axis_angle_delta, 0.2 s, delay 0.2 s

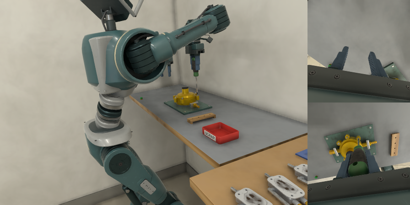R 455 30 213, -2 -1 -100, -11 -99 2, 33. L 483 402 135, 0 0 -100, 50 -87 0, 50. Base. Camera -234 -866 380, 41 87 -29, 88 -46 -11

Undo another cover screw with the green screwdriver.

right position: 0.0 -0.1 0.5; rotation: 0.00 0.01 1.00 41.5; gripper: 0.0
left position: 0.0 0.0 0.0
